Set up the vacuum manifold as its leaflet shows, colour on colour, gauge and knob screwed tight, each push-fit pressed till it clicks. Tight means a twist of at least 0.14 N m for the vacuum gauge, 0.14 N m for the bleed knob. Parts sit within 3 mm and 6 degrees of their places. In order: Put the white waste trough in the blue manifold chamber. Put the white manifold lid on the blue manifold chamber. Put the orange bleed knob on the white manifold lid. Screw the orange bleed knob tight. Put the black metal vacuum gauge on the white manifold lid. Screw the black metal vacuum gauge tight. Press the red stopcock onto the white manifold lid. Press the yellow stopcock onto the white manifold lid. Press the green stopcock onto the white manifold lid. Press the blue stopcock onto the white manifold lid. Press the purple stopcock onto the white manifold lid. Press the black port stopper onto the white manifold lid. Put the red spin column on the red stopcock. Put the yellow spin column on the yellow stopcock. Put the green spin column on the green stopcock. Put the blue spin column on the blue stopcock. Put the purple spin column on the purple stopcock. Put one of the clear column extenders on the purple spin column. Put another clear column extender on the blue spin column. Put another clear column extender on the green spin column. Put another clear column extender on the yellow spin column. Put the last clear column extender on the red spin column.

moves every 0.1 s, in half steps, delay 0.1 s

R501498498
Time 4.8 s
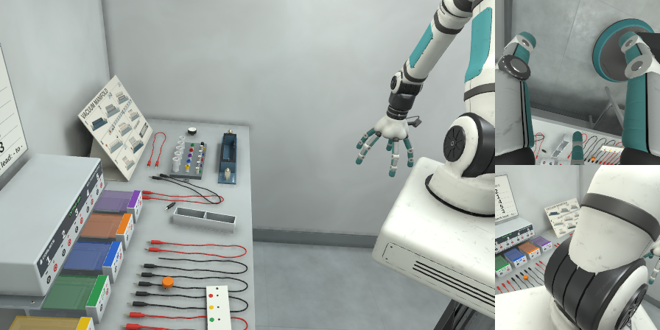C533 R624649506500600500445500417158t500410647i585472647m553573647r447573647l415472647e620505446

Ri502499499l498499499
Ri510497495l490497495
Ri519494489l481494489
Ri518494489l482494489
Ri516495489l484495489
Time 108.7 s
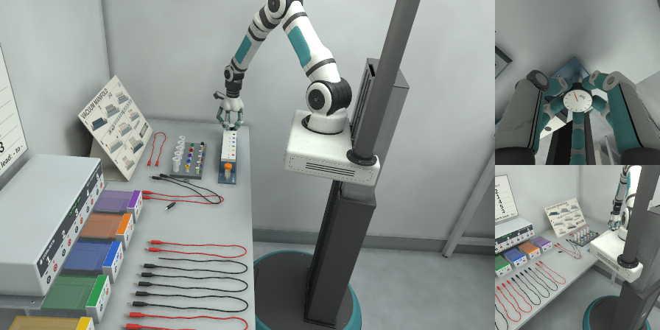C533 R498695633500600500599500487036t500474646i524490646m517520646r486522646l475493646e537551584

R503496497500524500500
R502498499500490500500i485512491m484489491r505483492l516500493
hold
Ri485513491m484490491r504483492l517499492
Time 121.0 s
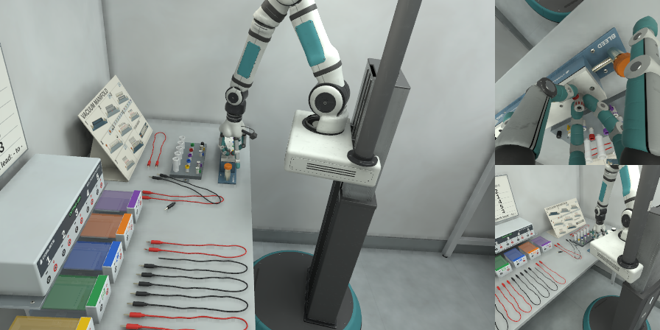C533 R500691568497600503400497500014t500486645i600467640m509512645r490512646l400468640e537534551

R502496501
R502494501t500500498m500500499r500500499
R502492501m500500499r500500499
R502486501t500499499m501501499r499501499
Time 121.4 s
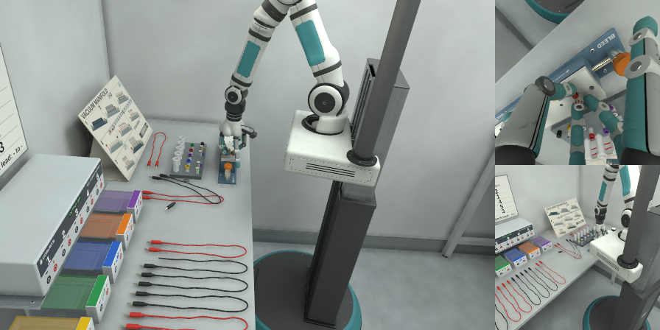C533 R500691568497600503400497500018t500484645i600467640m510513645r489514646l400468640e538534550

R500476500
R494464506
R484458518t500499501i504499497m501501501r499501501l496499497
R466476538499500498500t500498501i508497493m501502501r499502501l493498495
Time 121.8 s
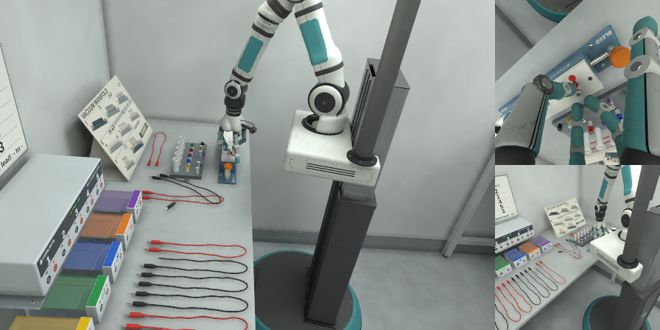C533 R498684570497600503400497500020t500483644i600467640m511514645r488515645l400468640e543531548

R446498555t500497502m501502502l493498495
R434514566496500499500i506498495m501502501l494498495
R432520567496500499500t500498501i506499496l496498496
R434526566i505499496l495498495
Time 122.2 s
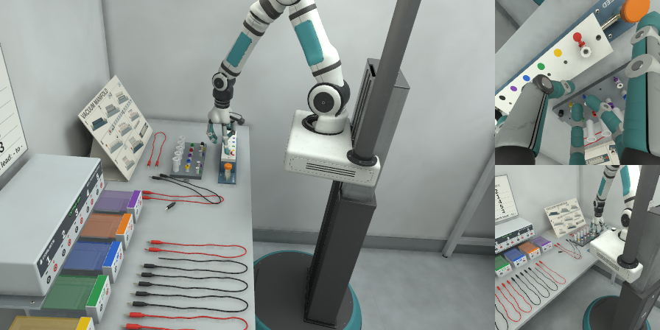C533 R484686583499600501400499500025t500480646i605466636m512516646r488516646l392465634e534537556

R437530563500498500500t500499500i508498493l495498495
R443540556500498500500
R453550546498500499500
R470556531i502499498
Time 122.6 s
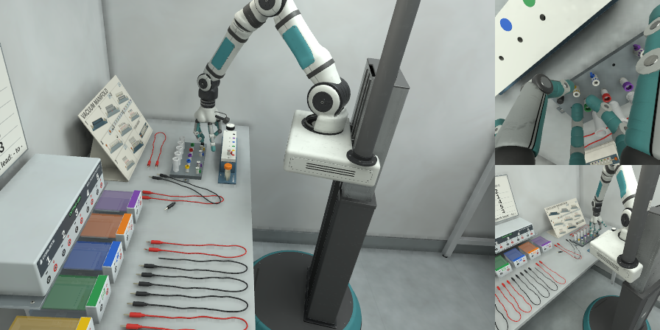C533 R471695595500600499400500499025t500479646i612464630m512517646r488517646l388464629e523549565

R487554515
R499542504
R502528501
R502512501
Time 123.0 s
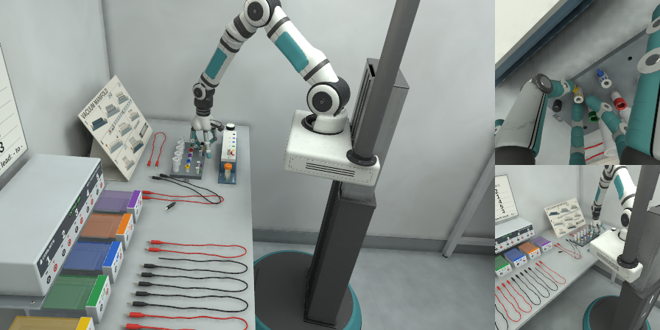C533 R470704597500600499400500499025t500479646i612463630m512517646r487517646l387463629e518556569

R500502500
hold
hold
R504502499t500501500m499499500r501500500
R504504499t500504500m497496500r503497500
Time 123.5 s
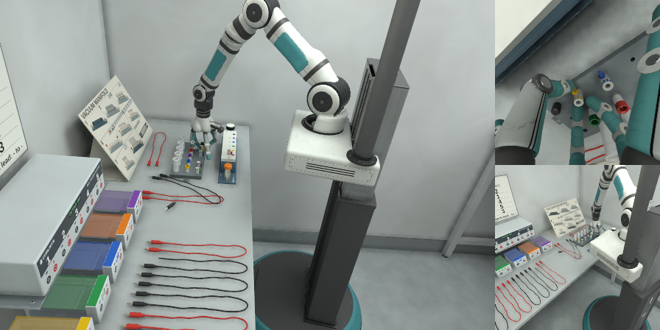C533 R469705597500600500400500499025t500479646i612463630m512517646r488517646l387463629e517557569

Rt500508500r505494500
Rt500504500m497496500r502496500
Rt500504500m497496500r503496500
R502496499t500505497m497496498r503496498l500500501
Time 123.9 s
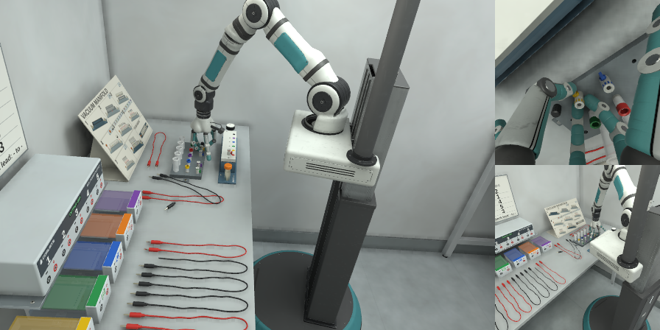C533 R470706597500600500400500499017t500484647i612463630m510513647r490513647l387463629e517557569

R502488499t500516490i497501503m492489491r509488491l504501504
R502478499t500525483i494502505m487482485r514482485l506502505
R507462496t500520487m490486489r511485488l508502507
R516450490t500519488i494502505r511486489l507502506
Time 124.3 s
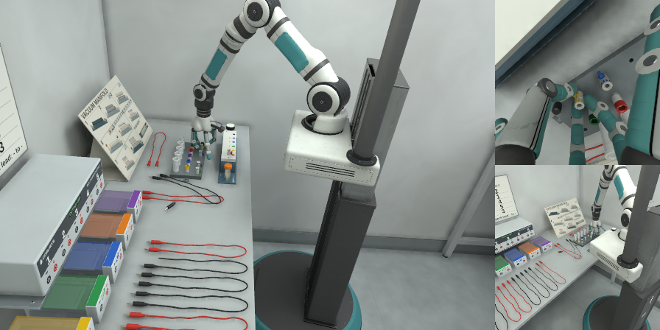C533 R470703597500600500400500499014t500486646i610464632m509512646r491512646l391464633e518556568

R534448477t500518488i494502505m489487490l505502504
R552452466i494502505
R567460458i494502504l503501502
R573468453
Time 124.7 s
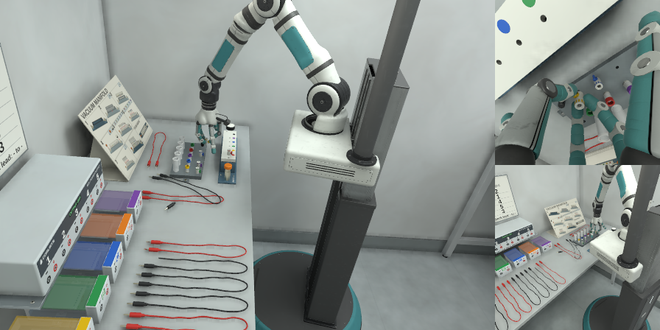C533 R478692591499600500400499499013t500486646i602467638m509512646r491512646l399467639e529543562

R573474453i497501502
R570480454i495502503l502501501
R562488460i495502503l503501502
R549494469
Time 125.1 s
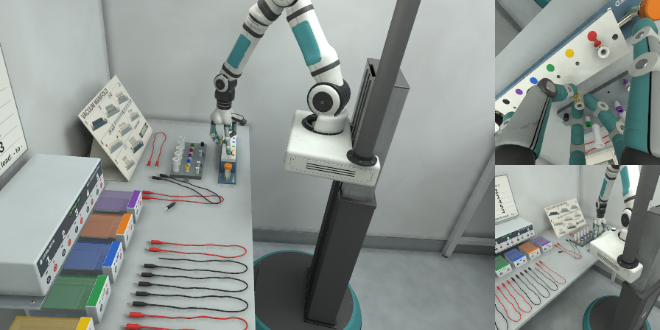C533 R494687581499600500400499499013t500486646i597469642m509512646r491512646l401468641e538535555

R531504480i497501502l504501502
R516512490i497501501l502501501
R507510498
Rl502501501
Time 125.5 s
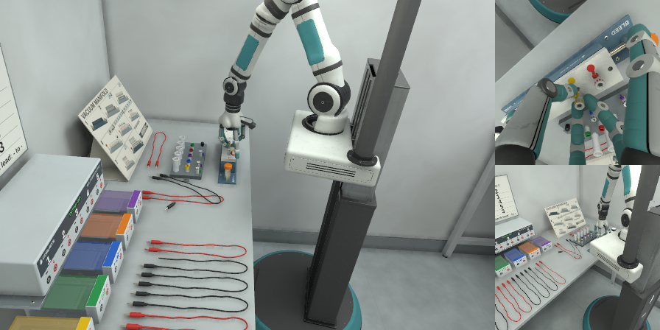C533 R500688577500600500400500499013t500486646i592470644m509512646r491512646l405469643e539534555

Ri497501501l503501501
hold
Rt500521486m487485488r513484487l503501501
R504500499504500501500t500522485m486484487r514483486l503501501
R504500499505500504500t500523484m486484486r514482485
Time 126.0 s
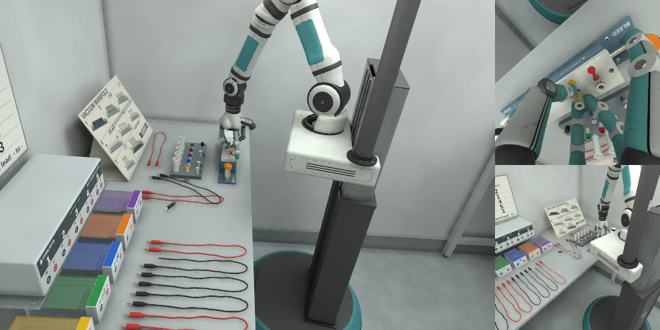C533 R500688577500600500400500499013t500486645i589471645m509512646r491512646l409471644e539534555

R504502499
R502504501
R502508501
R502512501
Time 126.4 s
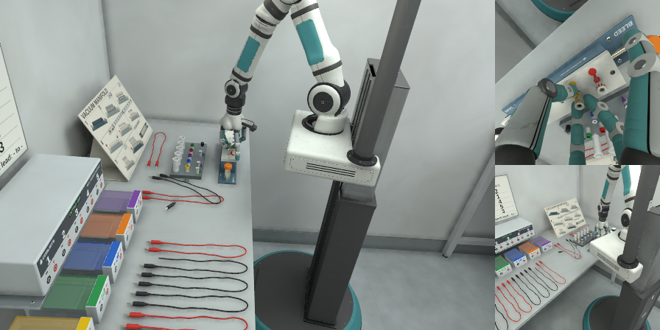C533 R500689577498600502400498499013t500486645i589471645m509512646r491512646l411471645e538535555

R502518501
R502520501
R502522501t500526481m484482484r516481483
R502524501t500529477m484479482r517478481
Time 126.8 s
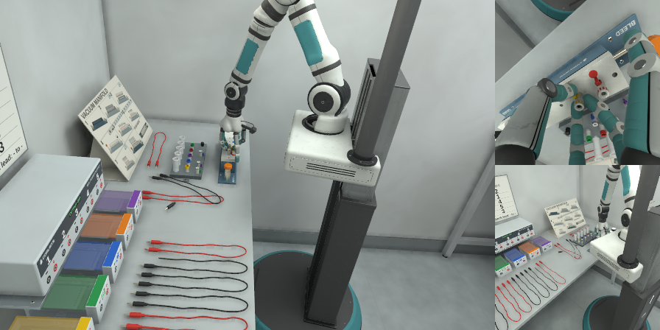C533 R500692577498600502400498499012t500486645i589471645m509511644r491511645l411471645e537536556

R502524501t500532474m483477480r518476479
hold
Rt500531475
hold
R502520501t500525482m486482486r514482485
R502506501t500509495m495493496r505493496
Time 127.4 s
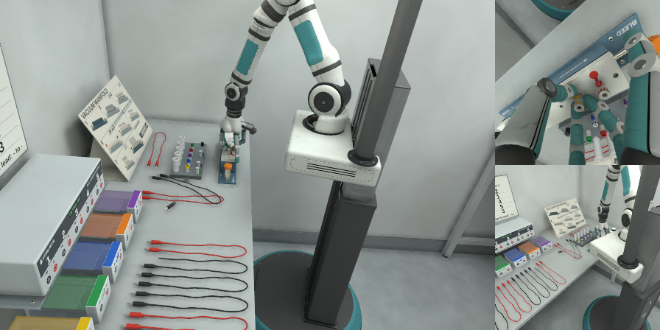C533 R500692577498600502400498499012t500487645i589471645m509511644r491511645l411471645e537536556

R502494501t500499500m500500501r500500501
R502492501m500500499r500500499
Rt500500499m500500499r500500499
R502496501t500500499r500500499
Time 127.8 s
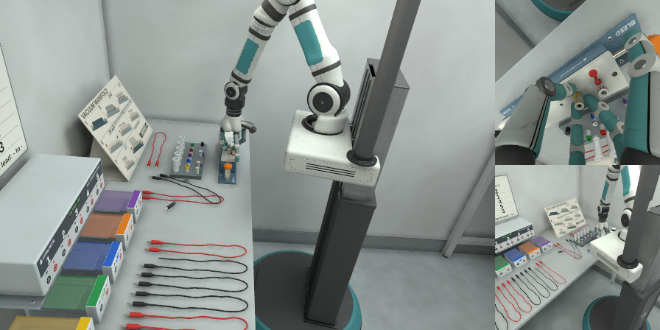C533 R500691577498600502400498499017t500484646i589471645m510513645r490513646l411471645e538535555

R502492501t500499499i502499499m501501499r499501499l498499499
R502482501
R501472498
R492458491
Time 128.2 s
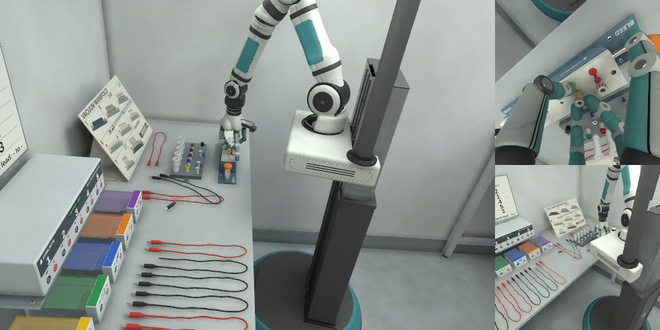C533 R500688577498600502400498499019t500483645i590471644m511514644r489514645l409471644e540533554

R481452482t500498501i508497496m500501501r500501501l492497496
R457478464498500499500t500497502i513496493m501502502r499502502l485495491
R435514447i513496492m501503502r499503502l485495490
R426538442499500498500t500498501i513496491l488496491
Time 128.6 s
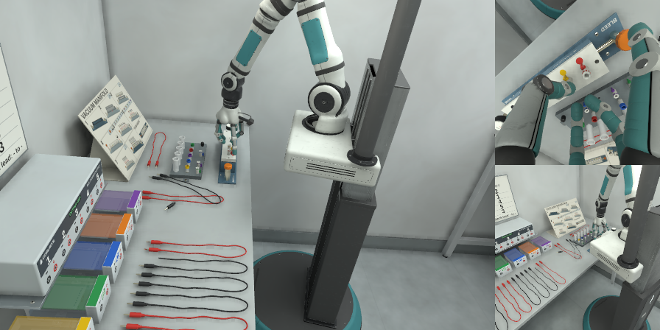C533 R493682571499600501400499499022t500481646i600467640m512515646r488515646l399467639e539533549

R426546442i510497492l491497493
R429552443498500499500t500499500i508498493l494498495
R435554447i504499496
R450554460l499500499
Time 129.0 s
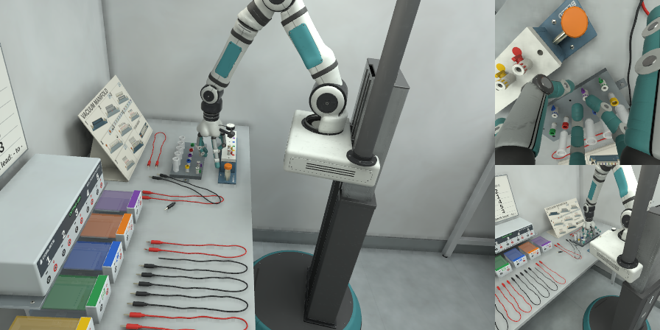C533 R476693558501600501400501499025t500479646i611464631m512516646r488517647l388463630e522543545

R468552474l498499498
R485542487l497499497
R497530497
R504516501
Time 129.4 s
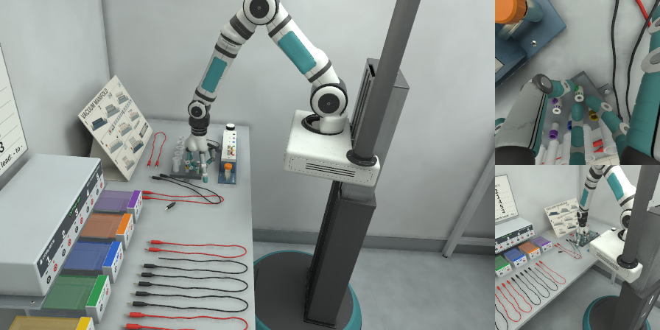C533 R470704553500600501400500499025t500479646i612464629m512516646r488517647l388464630e514550544

hold
hold
R501498502
hold
